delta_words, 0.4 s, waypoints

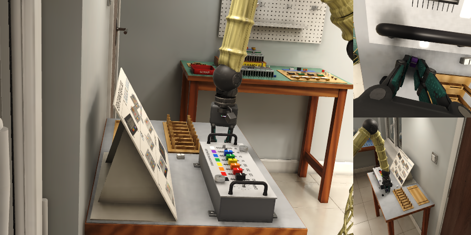R 170 502 1418, 0 100 -1, -100 0 9, 21. Camera 517, 2 28 96, 100 -7 0

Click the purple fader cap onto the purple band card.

R down 2 close 21
